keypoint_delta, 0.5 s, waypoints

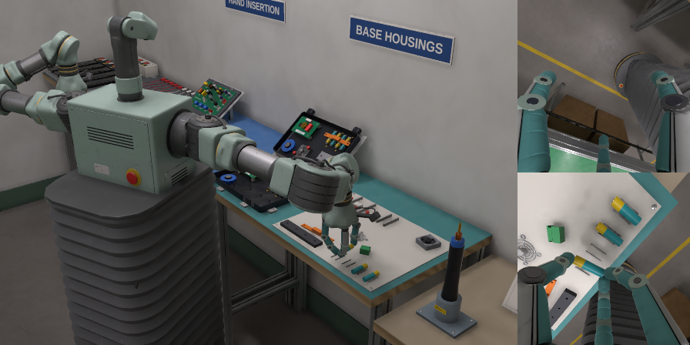R 200 875 1329, 4 100 2, -74 5 -67, 33, tips 0 -56 148, 7 5 147, -7 5 147. L -608 669 1814, 0 100 0, 100 0 9, 142, tips 0 82 147, 71 -41 147, -71 -41 147. Base. Camera 1711, -1 44 90, 100 2 0

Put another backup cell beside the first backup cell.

R474481615461502501531498495t500506500i499497499m501497499 L500500501501500499501501499 B500500500
